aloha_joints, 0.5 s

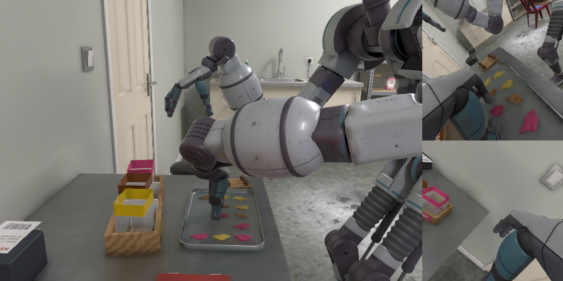R joints 52 8 -5 125 8 -115 9, 667 -190 209, 0 0 -100, 100 0 0, 119, tips 21 -14 152, 30 130 154, 6 130 155. L joints 87 58 -81 100 110 -62 -72, 614 217 15, -1 -2 -100, 19 98 -2, 20, tips 24 -30 133, 26 -86 135, 9 -54 92. Torso joints 464. Base. Camera 713 1006 418, -10 -96 -26, -99 10 0
[1.518, 1.007, -1.419, 1.742, 1.913, -1.073, -1.249, 0.16, 0.024, -0.030, 0.133, 0.026, -0.086, 0.135, 0.009, -0.054, 0.092, 0.910, 0.136, -0.085, 2.187, 0.131, -2.004, 0.163, 1.00, 0.021, -0.014, 0.152, 0.030, 0.130, 0.154, 0.006, 0.130, 0.155, 0.464, 0.000, 0.000, 0.000]

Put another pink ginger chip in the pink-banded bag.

[1.497, 1.013, -1.421, 1.750, 1.902, -1.055, -1.256, 0.09, 0.024, -0.035, 0.133, 0.026, -0.077, 0.135, 0.009, -0.054, 0.092, 0.910, 0.136, -0.085, 2.188, 0.131, -2.004, 0.163, 1.00, 0.021, -0.014, 0.152, 0.030, 0.130, 0.154, 0.006, 0.130, 0.155, 0.464, 0.000, 0.000, 0.000]
